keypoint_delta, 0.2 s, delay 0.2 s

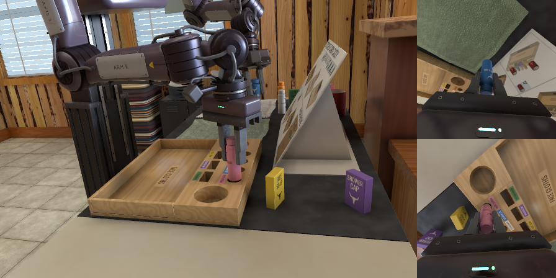R 27 251 611, -1 100 0, -70 0 71, 26. L 127 204 999, 9 94 -33, 97 0 25, 26. Base. Camera 341, -3 33 95, 100 9 0

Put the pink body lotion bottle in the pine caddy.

R500508501497500503504500497 L500500500496500499504500501 B500500500
